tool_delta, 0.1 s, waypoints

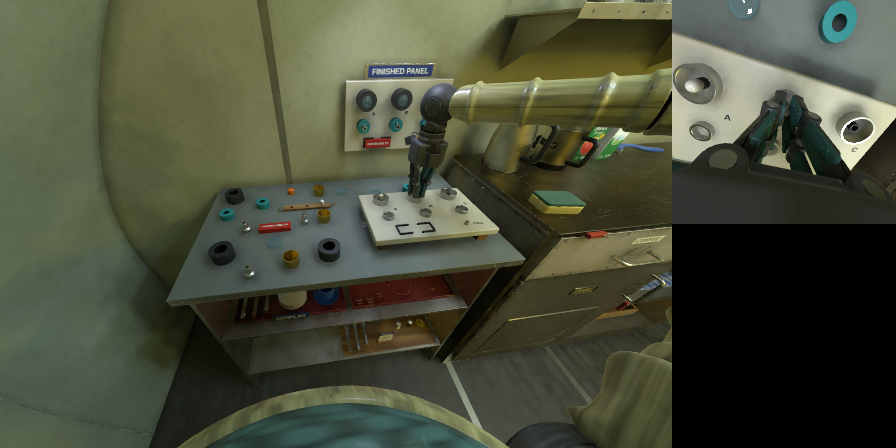R 245 356 587, 0 100 0, 99 0 14, 7. Base. Head -8 40. Camera 437, 0 64 76, 100 0 0

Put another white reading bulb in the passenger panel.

R500500499500499501519 B500500500 E499499
